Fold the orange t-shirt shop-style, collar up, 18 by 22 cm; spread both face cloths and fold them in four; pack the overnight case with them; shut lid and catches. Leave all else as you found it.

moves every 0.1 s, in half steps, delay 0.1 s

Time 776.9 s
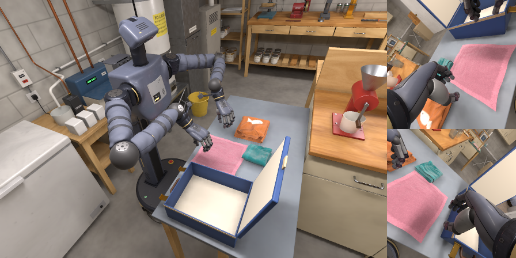C540 R493676423501600500592499461037t515521624i521573625m504573625r487573622l472575610e428622362 L523683471502600499455501590037t515479624i521428625m504427625r487427622l472425609e529631573

R498536520500502500500 L473520507498476500500
R492536515500504500500e517520508 L476520505498482500500
R487534512e511516505 L479524506500486500500e501516490
R485534508 L479526506500488500500
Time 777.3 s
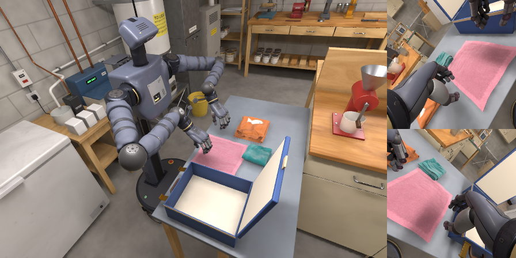C540 R493684427502600499591498459037t515521624i521573625m504573625r487573622l472575610e433627365 L518688473502600498441502581037t515479624i521428625m504427625r487427622l472425609e528636571

R483534506 L480524504500486500500
R483534508500502500500 L480524504500486500500
R483534508 L482524504500486500500
R483534508500502498500 L482526504500486500500
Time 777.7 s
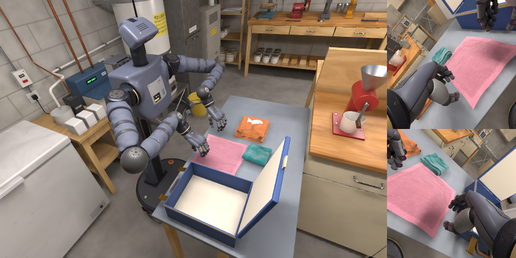C540 R489691429502600499591498458037t515521624i521573625m504573625r487573622l472575610e433632365 L514693474502600499433502575037t515479624i521428625m504427625r487427622l472425609e528640569

R483534508 L481526506498486500500
R485532508500502500500 L480524504498488500500
R491520505 L488514503
hold
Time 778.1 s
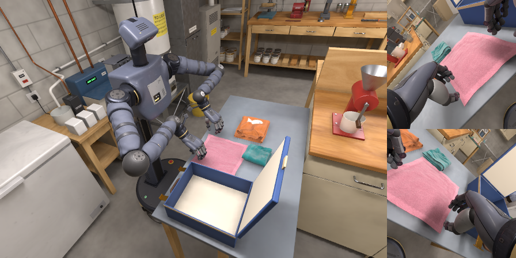C540 R486698431502600499590498457037t515521624i521573625m504573625r487573622l472575610e433637367 L510698475502600498427503568037t515479624i521428625m504427625r487427622l472425609e527646566

hold
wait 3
R500500498
Re502494500
L500500500500498500500
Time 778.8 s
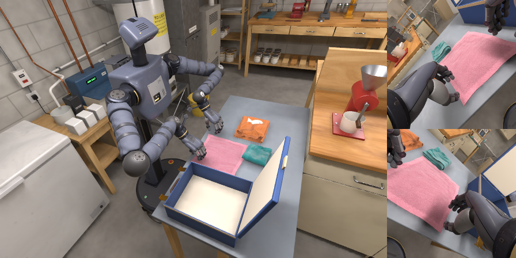C540 R486698430502600499590498457037t515521624i521573625m504573625r487573622l472575610e433638367 L510698475502600498427503568037t515479624i521428625m504427625r487427622l472425609e527647566

hold
hold
R498508502 L498510500
R496518502 L496520502500498500500
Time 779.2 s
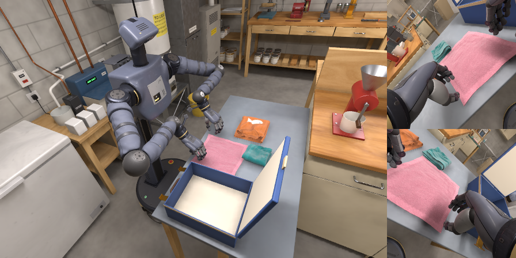C540 R486698430502600499590498457037t515521624i521573625m504573625r487573622l472575610e433637367 L510698475502600498426503567037t515479624i521428625m504427625r487427622l472425609e527647566

R496524502 L496524504500496500500
R496524504500498500500 L496522504
R496524504 L496522504500496500500m500501500e498506498
R496522502 L496524504
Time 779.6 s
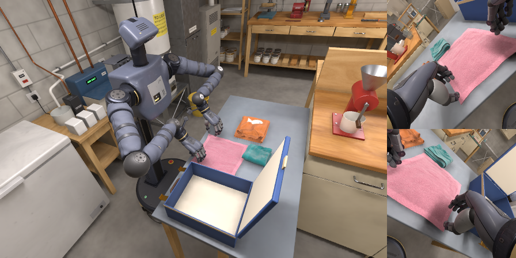C540 R485703431502600499590498457037t515521624i521573625m504573625r487573622l472575610e433640367 L509703476502600498425503566037t515479624i521428625m504427625r487427622l472425609e525650566

R496522502 L498522502500496500500
R496522504500498500500 L496522504
R498518502 L496518502500498500500
R498514500e504500504 L500514502
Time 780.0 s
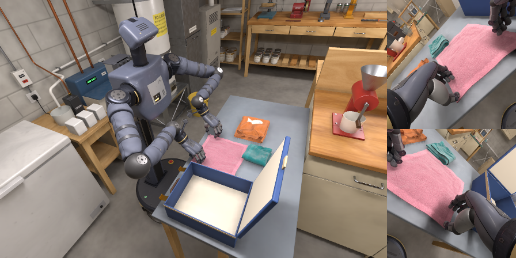C540 R484708432502600499591498458037t515521624i521573625m504573625r487573622l472575610e432643368 L509708477502600498423503564037t515479624i521428625m504428625r487427622l472425609e524652566

R500512500e504502504 L500512500
R502512500e503506506 L500512500
R500512500 L500512500
R500510500t500501500i500499500m500499500r500497500l500497500 L500512500i500499500m500499500r500502500l501502500
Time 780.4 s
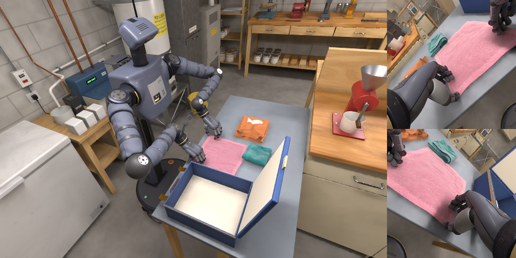C540 R484711432502600499591498459037t515521624i521573625m504573625r487573622l472575610e433644369 L509711477502600498423503564037t515479624i521428625m504428625r487427622l472425609e524653566

R500508500t501505499i500497499m500498499r500494500l500494500 L500508500t500496500i500502500m500501500r500505500l501506500
Rt501510498i500495499m500497499 Lt501491499i500504500m500502500
R502506498500500500500t501512498i500494499m500497499 L502506498t501489498i500506499
L504506498t501489498i500505499m500503500r500502500l500502500
